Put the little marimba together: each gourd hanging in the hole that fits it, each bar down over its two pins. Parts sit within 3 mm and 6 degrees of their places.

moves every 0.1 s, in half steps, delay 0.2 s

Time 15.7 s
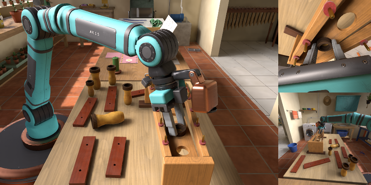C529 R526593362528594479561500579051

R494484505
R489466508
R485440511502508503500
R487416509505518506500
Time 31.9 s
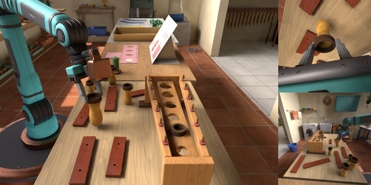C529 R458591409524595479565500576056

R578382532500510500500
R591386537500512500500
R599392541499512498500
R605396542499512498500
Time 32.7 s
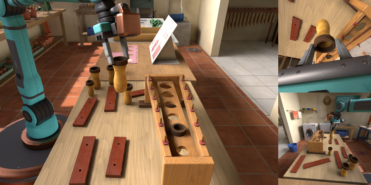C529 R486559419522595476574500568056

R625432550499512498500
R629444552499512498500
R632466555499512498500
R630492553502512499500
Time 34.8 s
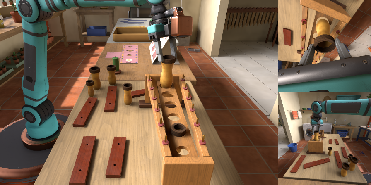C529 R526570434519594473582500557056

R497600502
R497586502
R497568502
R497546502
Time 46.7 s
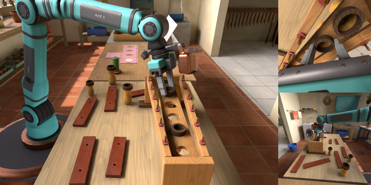C529 R526592416525595483558500582051

hold
R497498502499500498512
hold
hold
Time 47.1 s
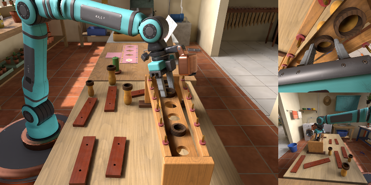C529 R526593416525595483558500582052

hold
R500494503
R494478505
R487456509
R477430519500496500500
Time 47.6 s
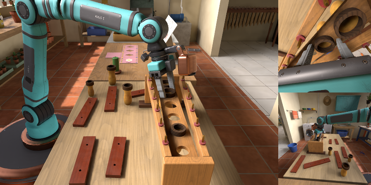C529 R526593416526595482558500582063

R466412532500492500500
R450408554500488500500
R435412574500484500500
R421430595500482500500
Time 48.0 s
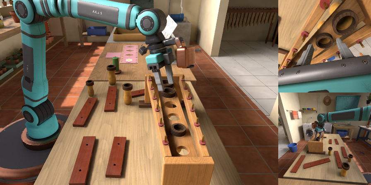C529 R523583419526595483556500583063

R411446605500478500500
R406464613500478500500
R406476616500476500500
R404486617500474500500
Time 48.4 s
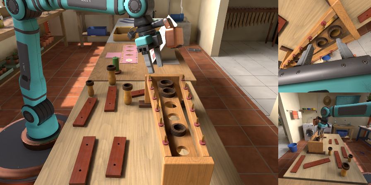C529 R511573433528595485548500588063

R404494617500474500500
R403502618500474500500
R404508619500474500500
R406512618500472500500
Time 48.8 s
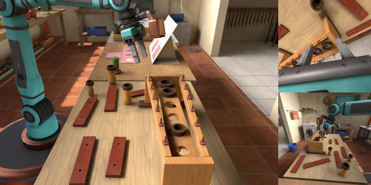C529 R497571450529595489535500593063

R406516618500472500500
R407522617500472500500
R407528617502474499500
R409534616502476499500
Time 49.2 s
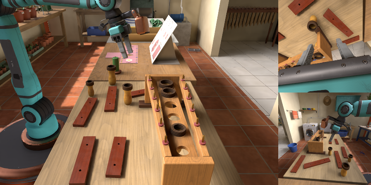C529 R483573469531595492522501598063

R408538614502476499500
R411546612501478502500
R416552608501480502500
R429560596501482502500
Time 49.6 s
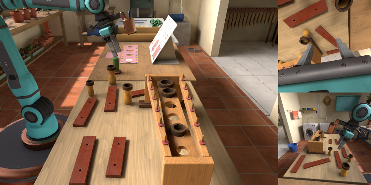C529 R469579486532595496509501600063

R443566578502486499500
R466562552502490499500
R486552528
R498534511
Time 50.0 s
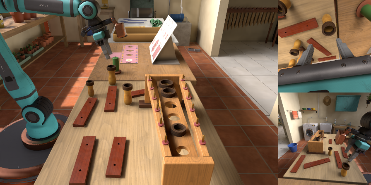C529 R459588501532595499499501600063

hold
hold
hold
R497498500
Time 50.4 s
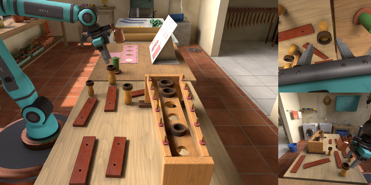C529 R458594503532595500498501600063

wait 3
R499498498
hold
hold
R503514498501500502505
R508528497
R513542498
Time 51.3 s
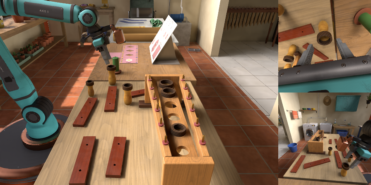C529 R458594503532595500498500600064

R514544499
R510538500
R507530500
hold
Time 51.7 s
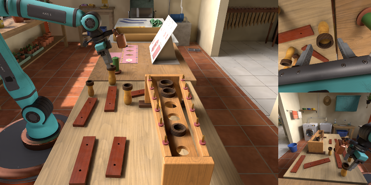C529 R461601503532595501498500600068

hold
hold
hold
R500498500500500500460
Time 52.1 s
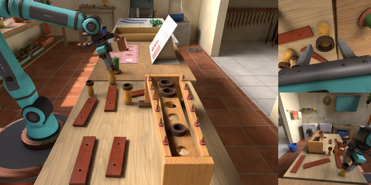C529 R461603503532595501498500600068

R500498500500500500460
R498498501500500500460
R497498500500500500490
R497496500500500500490
R499484498500500500490
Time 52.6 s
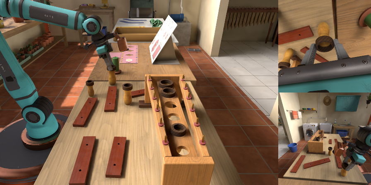C529 R461603503531595501498500600049

R501466494
R512446479500502500500
R525432457500506500500
R541422433500508500500
R554416414500512500500
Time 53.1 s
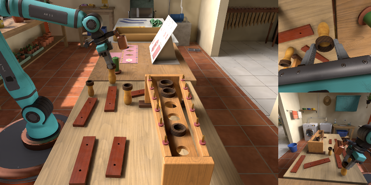C529 R462598501531595501498500600049

R560412402499512498500
R562414395499514498500
R565416393499516498500
R564418391498516501500
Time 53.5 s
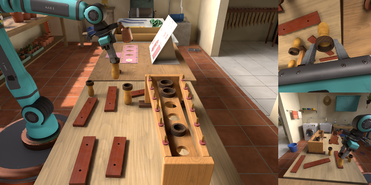C529 R470586489531595499504499600049

R566420390498518501500
R568422389498518501500
R568426389499518498500
R568428386499518498500
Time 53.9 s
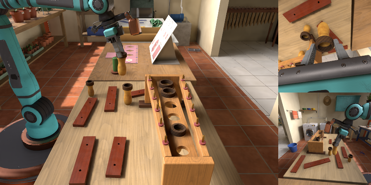C529 R480573472531595497512499599049

R568430386499520498500
R570432385499520498500
R571436384497520500500
R571438384498520501500
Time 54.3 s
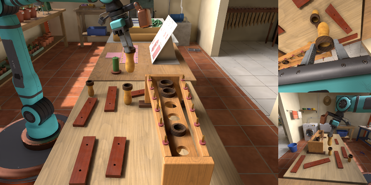C529 R491563455531595494522499598049

R572442381498518501500
R572446381500518500500
R573452380499518498500
R575458379499518498500
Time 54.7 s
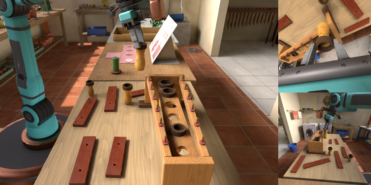C529 R503553437529595490532500595049

R575468379499518498500
R576482377499516498500
R573508380499514498500
R568534389497514500500
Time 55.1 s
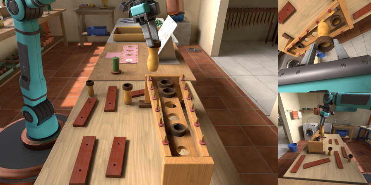C529 R514547418529595488541500591049

R554560414498512501500
R535574442498510501500
R518572470
R506560488499504498500
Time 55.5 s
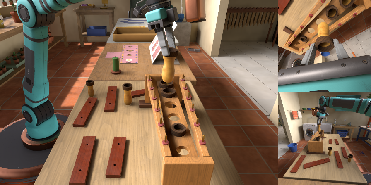C529 R525553401527595485547500588049

R500536497
hold
hold
R498500501
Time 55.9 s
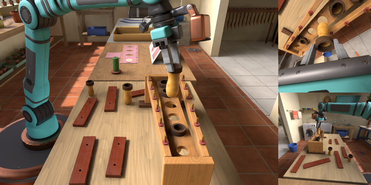C529 R526562398527595484549500587049

hold
hold
hold
hold
R498496504
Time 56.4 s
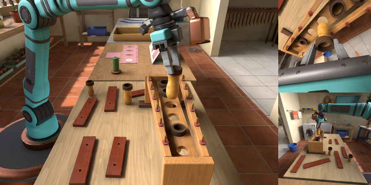C529 R526563398527595484549500587049

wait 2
R495516504
R495538504
R495562504
R497574502
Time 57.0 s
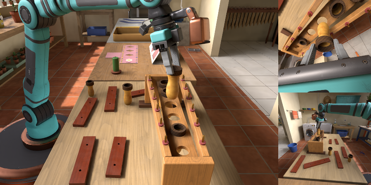C529 R526565398527595484549500587049

R500578503
R498580501
R497580502
R497580502
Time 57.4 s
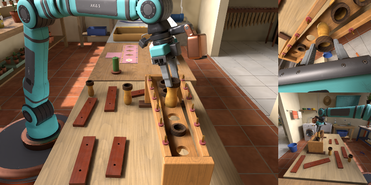C529 R526577398527595484549500587049

R497570502
R497558502
R497542502
R497528502
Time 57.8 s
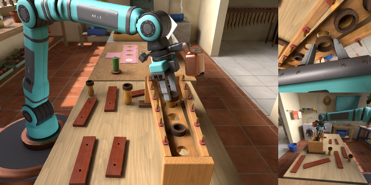C529 R526589398527595484549500587049

hold
hold
hold
R500498503
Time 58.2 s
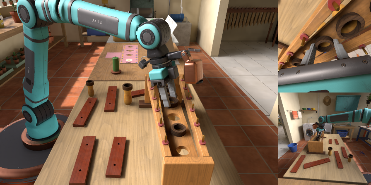C529 R526593399527595484549500587049

hold
hold
hold
R497496502500500500510
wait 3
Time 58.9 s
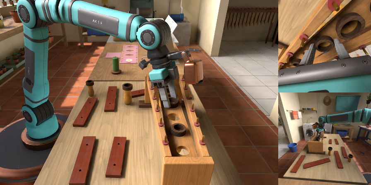C529 R526593399527595484549500587059

R497494502
R494480505
R487460509
R479432515
R470412524500498500500
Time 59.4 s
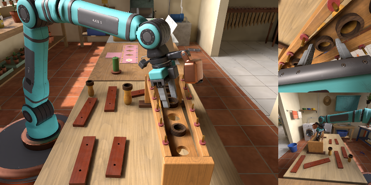C529 R526591399527595484549500587059

R455406543500496500500
R440414564500492500500
R425434587499492498500
R414456600499490498500
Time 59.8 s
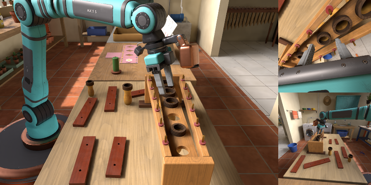C529 R520578404528595485548500588059

R412482606499490498500
R411502609502490499500
R412518611502490499500
R411528609502490499500
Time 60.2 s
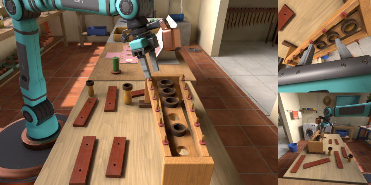C529 R507574420529595485543500590059

R411538609500490500500
R415546607500490500500
R418556604500490500500
R423562601500490500500
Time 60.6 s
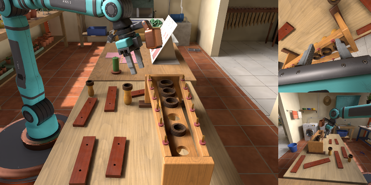C529 R494579436530594487539500592059

R433566588500492500500
R446566572500494500500
R467560546502496499500
R486550525
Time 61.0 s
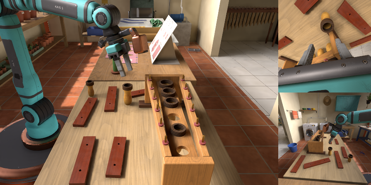C529 R484589450531594488534501594059

R497532510
hold
hold
hold
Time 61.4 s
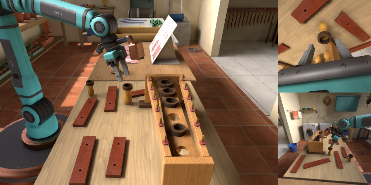C529 R482596453532594489533500594059

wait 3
R497498500
hold
hold
R503514498499500498505
R508528494
R512542493
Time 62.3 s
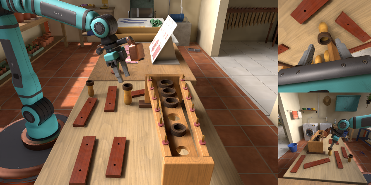C529 R482596453532594489533500594064

R515544494
R512538496
R508530497
hold
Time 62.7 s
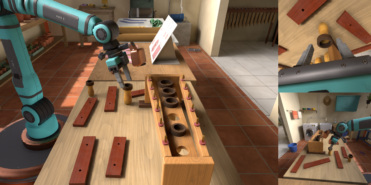C529 R485603452532594489533500594064

hold
hold
hold
R498498501498500501460
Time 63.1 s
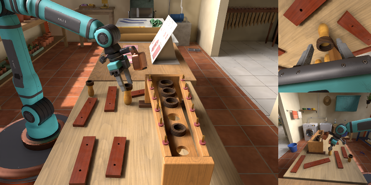C529 R485605452532594489533500594064

R498498501498500501460
R498498501500500500460
R498498501500500500490
R498494501500500500490
R498482501500500500490
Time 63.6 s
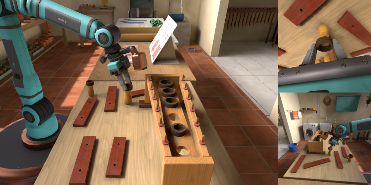C529 R485605452532594488533500594044

R498462501
R498434501500502500500
R498408501500504500500
R500380497500506500500
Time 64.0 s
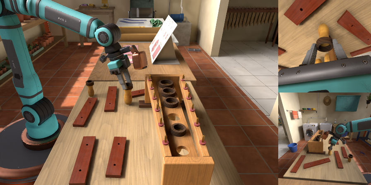C529 R485603452532594489533500594044

R502362493500506500500
R511354477500508500500
R521358457500508500500
R536372434500510500500
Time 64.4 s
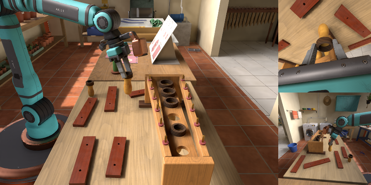C529 R486585451531594488536500593044

R548388413499510498500
R558408396499512498500
R564426384499512498500
R571444377500512500500
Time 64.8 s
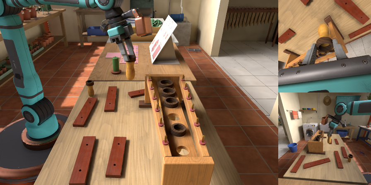C529 R491566441531594486541500591044

R572458371498512501500
R575470369498512501500
R575480366497512500500
R575490366499512498500
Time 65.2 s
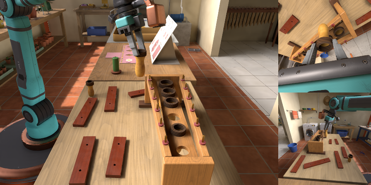C529 R502557422529594485546500589044

R577498367499510498500
R575508369499510498500
R575516371499508498500
R566528383499508498500
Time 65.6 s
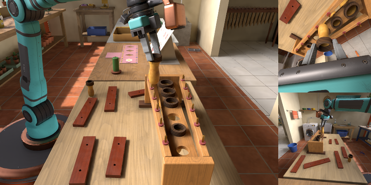C529 R514556402529594483552500586044

R554534401
R537538431
R521536460498502501500
R508526484498502501500
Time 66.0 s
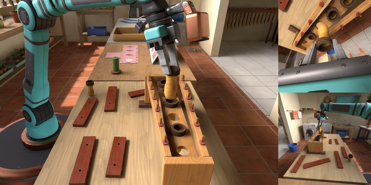C529 R525560384528594482555500584044

hold
hold
R498500501
hold
